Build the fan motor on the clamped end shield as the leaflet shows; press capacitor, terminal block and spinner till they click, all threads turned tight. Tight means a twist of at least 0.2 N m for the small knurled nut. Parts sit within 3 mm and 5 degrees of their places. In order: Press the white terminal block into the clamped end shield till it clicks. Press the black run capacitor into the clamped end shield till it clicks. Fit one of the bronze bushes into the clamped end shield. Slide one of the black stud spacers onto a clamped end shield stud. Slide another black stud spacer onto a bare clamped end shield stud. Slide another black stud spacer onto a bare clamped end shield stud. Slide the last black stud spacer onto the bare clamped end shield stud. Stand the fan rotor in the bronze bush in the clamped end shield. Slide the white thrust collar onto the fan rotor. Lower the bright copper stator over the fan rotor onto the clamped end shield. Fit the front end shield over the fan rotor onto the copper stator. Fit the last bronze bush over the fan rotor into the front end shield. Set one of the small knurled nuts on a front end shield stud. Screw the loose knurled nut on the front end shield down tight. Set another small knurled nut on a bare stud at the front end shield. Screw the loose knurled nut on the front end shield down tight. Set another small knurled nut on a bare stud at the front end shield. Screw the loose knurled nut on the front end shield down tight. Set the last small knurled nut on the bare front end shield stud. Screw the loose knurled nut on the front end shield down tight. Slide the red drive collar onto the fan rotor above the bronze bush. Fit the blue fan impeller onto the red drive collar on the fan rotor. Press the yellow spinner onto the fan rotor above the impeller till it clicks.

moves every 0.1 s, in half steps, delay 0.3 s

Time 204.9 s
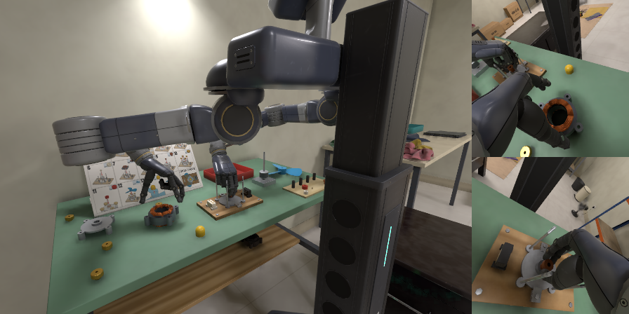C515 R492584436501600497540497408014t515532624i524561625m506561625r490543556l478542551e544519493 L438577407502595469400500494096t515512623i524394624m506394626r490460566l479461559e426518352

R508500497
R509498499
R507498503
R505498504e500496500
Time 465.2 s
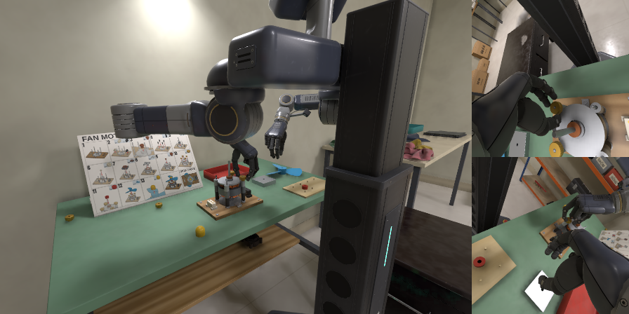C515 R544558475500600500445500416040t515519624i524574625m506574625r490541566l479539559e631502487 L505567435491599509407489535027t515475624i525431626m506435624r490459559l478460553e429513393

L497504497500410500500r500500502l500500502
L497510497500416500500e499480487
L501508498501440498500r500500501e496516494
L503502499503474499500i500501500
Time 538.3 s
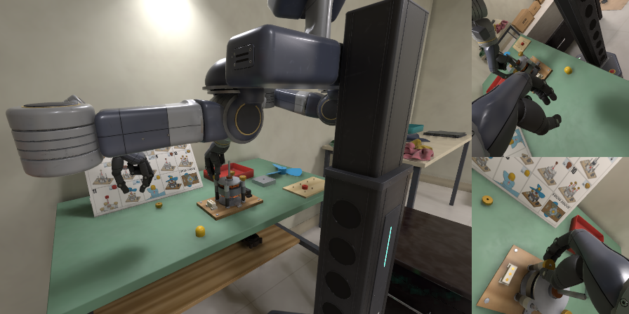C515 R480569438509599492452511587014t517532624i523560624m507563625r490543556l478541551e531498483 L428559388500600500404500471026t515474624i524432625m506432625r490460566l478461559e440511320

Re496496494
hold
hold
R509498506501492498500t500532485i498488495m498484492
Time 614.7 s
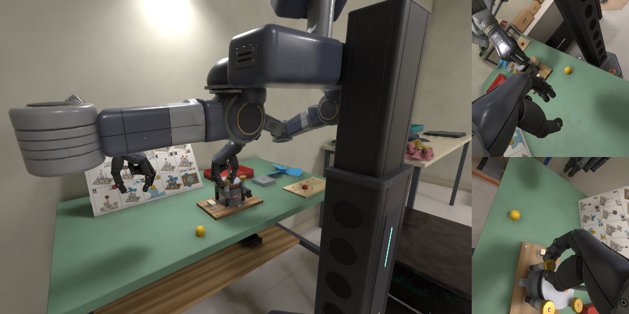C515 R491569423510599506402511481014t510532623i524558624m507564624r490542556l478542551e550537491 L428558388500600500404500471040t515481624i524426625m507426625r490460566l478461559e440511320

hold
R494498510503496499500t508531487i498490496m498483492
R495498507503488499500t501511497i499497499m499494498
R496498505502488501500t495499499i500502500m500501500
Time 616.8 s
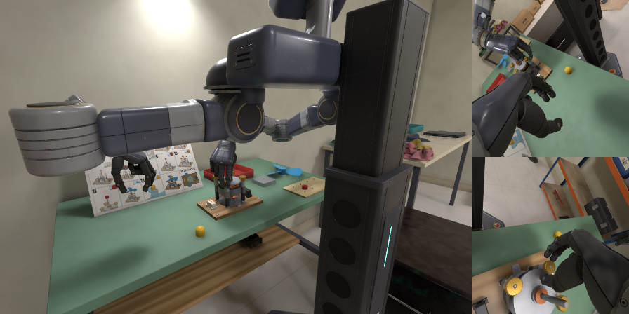C515 R492569423498599511475510404027t515526624i524568626m507568625r490541565l479539559e551536492 L428558388500600500404500471040t515481624i524426625m507426625r490460566l478461559e440511320

R503500499500506500500t505539480i497485492m499483490l501500497
R502498496500506500500t506540479i498484493m499481490r500500497l501501497
R500498496500510500500t506541478i498483493m498478490r500500497
R497496497500530500500r500500497l500500498e508494507
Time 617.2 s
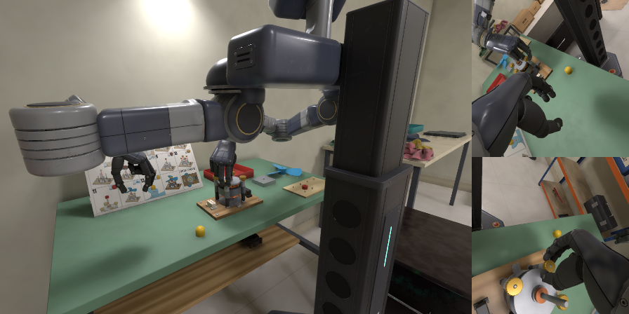C515 R491569423498599512473511404017t515530624i523560624m506564625r490541565l479539558e551536492 L428558388500600500404500471040t515481624i524426625m507426625r490460566l478461559e440511320

R495496496499552502500m501479490r500500497l500500498
R494498498499562502500m505484492l500500498
R494498500499564502500r500501497l500501498
R493498501500566500500
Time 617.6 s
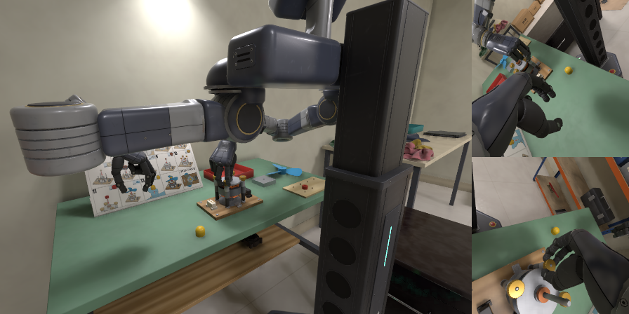C515 R491569424500599513462512408012t514532624i524558624m500559623r490540561l479540555e552536493 L428558388500600500404500471040t515481624i524426625m507426625r490460566l478461559e440511320

R490498504500566500500t513541478m502480490r500501498l500501498e490494498
R489498506502566501500e484490498
R488498513504566502500
R490498515502568501500i497490495m500478489r499501499l500501499
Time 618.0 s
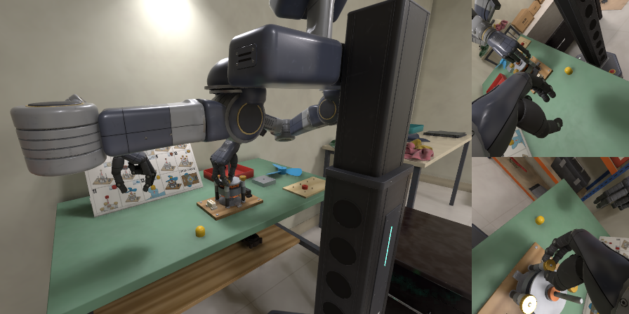C515 R491569423506599511425511435012t508532623i525556623m502562624r490541558l479541552e554536493 L428558388500600500404500471040t515481624i524426625m507426625r490460566l478461559e440511320

R491498518502564501500
R490496520502542501500
R492496520t514540478m498475488r500501499
Rt511539479i497491495m498478490
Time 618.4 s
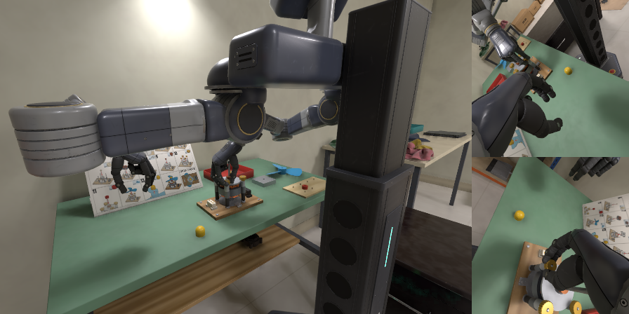C515 R491569422510599507404512475011t511533623i524553622m506565625r490542557l478541551e549536491 L428558388500600501404500471040t515481624i524426625m507426625r490460566l478461559e440511320

hold
Rt508530487i498493496m498483493
R491496516504498502500t503511497i499498499m500493498
R493496512504490502500t501499500i500501500m501500500
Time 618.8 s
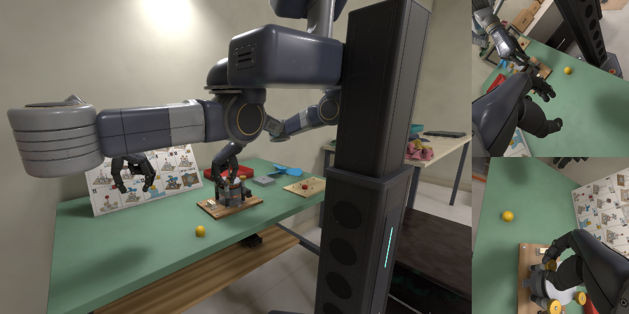C515 R491569422511599505401511491010t509534623i524552622m507566625r490543556l478542550e547536490 L428558388500600501404500471040t515481624i524426625m507426625r490460566l478461559e440511320

R494496510502492501500t501498500i500503500m501502500
Rt501498499i500504500m501503500
R494494510t501497499i500504500m501504500
R500492506t503496500i500508501m500503500r500498504l500498504
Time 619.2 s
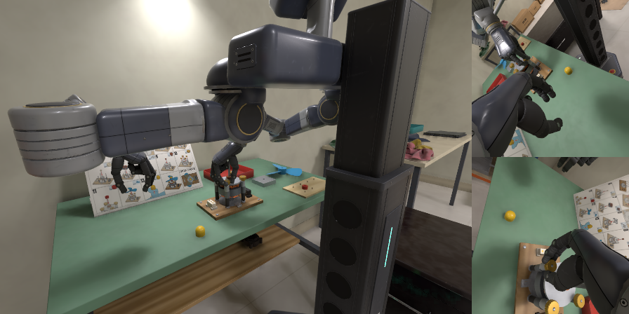C515 R491569422510599506402511485014t509531623i525553622m507566625r490543556l478542550e547536490 L428558388500600500404500471040t515481624i524426625m507426625r490460566l478461559e440511320

R501478503t505497501i500510502m499500501r500499503l500499503
R502460501500498500500t505498502i499510503m499498501r500498507l501498506
R497442507500490500500t503500501i498505502r500499504l501499502e491464507
R491432516500482500500t501501500i499501500l500500502e498458514
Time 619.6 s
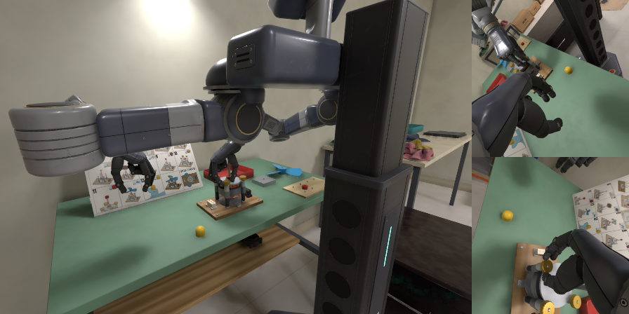C515 R490567424510599507402511485025t511526623i525562623m508570625r490541558l478541552e547536490 L428559388500600500404500471040t515481624i524426625m507426625r490460566l478461559e440511320

R483446526500474500500i500498500r500500502l500500502
R479470530500468500500t500501500i500499500
R478482534500464500500r500500502
R480490533500464500500r500500502l500500502
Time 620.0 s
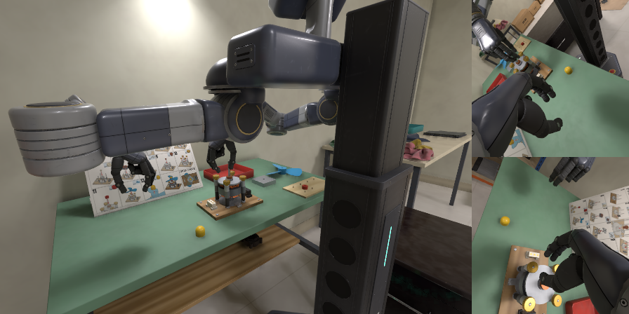C515 R488555426509599508404511476028t515525624i524568625m507568626r490540562l478540556e546529492 L428559388500600500404500471040t515481624i524426625m507426625r490460566l478461559e440511320

R479516530500466500500r500500502
R482544527500470500500l501500501
R491554518500482500500
R497548507499492502500
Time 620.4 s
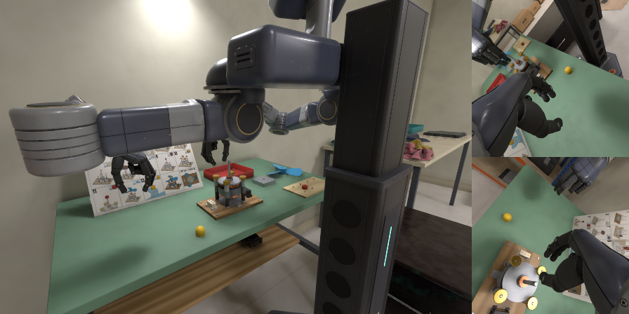C515 R483552433507599510413511451027t515526624i524568626m507568626r490540565l478540559e549528494 L428558388500600500404500471040t515481624i524426625m507426625r490460566l478461559e440511320

R502528501
hold
hold
hold
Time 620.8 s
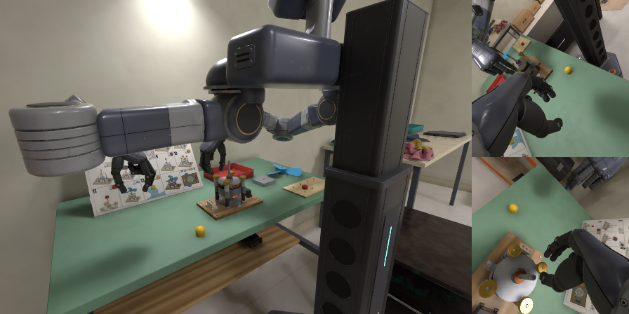C515 R480563437506599510420511441027t515526624i524568626m507568626r490540566l479540559e553535494 L428558388500600500404500471040t515481624i524426625m507426625r490460566l478461559e440511320

hold
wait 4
R504508502
R504520502e506504500
R503526499
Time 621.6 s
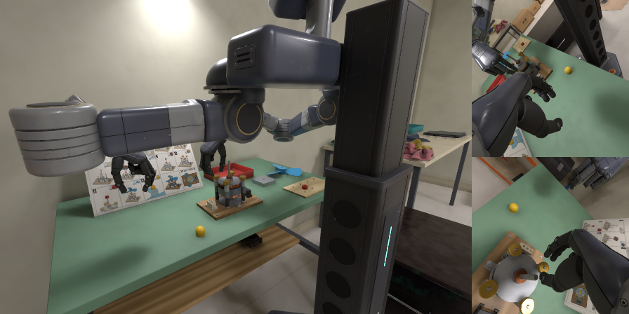C515 R480563437506599511420511441027t515526624i524568626m507568626r490540566l479540559e553536493 L428558388500600500404500471040t515481624i524426625m507426625r490460566l478461559e440511320

R503522499
R503512499
hold
hold
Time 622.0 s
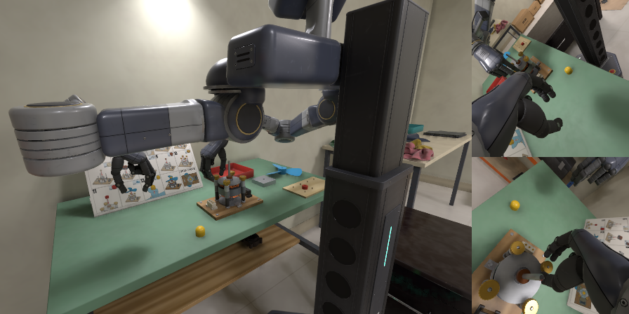C515 R480567437506599510420511441027t515526624i524568626m507568626r490540566l479540559e555537494 L428558388500600500404500471040t515481624i524426625m507426625r490460566l478461559e440511320

R503500499500504500500t500504500i500495500m499495500
R502500501500506500500t500509500i500491500m499491500
R502500501502506501500t501511497i499494498m499495498r500500499
R503500499502506501500t503526491i498490496m500491495r500500497l500500498
R503500499500504500500t505539480i497485492m499483490
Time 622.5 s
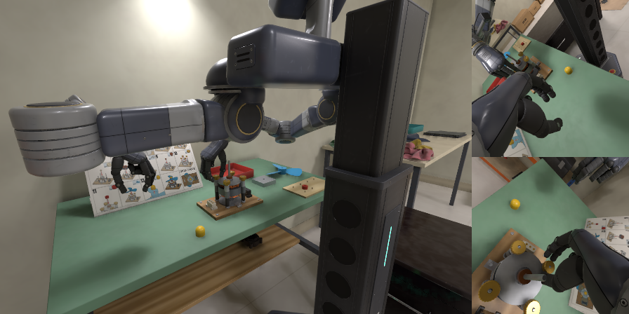C515 R480568437506599510419511442026t515526624i524567626m507567626r490540566l479540559e555538493 L428558388500600500404500471040t515481624i524426625m507426625r490460566l478461559e440511320

R501498498499508502500t505540479i498484493m499481490r500500497l501500497
R498498499499530502500t505541479i498482493m499479490r500500497
R494496504500552500500t501537481m500479490l501500498
R493496508500562500500t498534481i498488495m502478489r500500497l500500498
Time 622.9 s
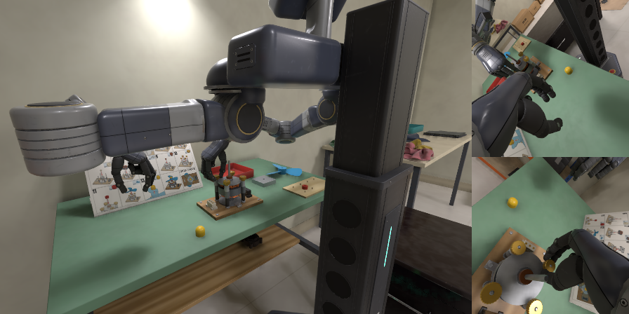C515 R481569437507599511417512445016t516531624i523560624m506564624r490540564l479540558e555538493 L428558388500600500404500471040t515481624i524426625m507426625r490460566l478461559e440511320

R492498514502566501500t500535480i497488495m505479491l500500498e479494494
R498498521502566501500t498524485r500501497l500500498e476492490
R506498522503566499500t498521488i497483493l500501498e473496487
R511498522503566499500i498480491m503483491r500501498l500501498e470498484
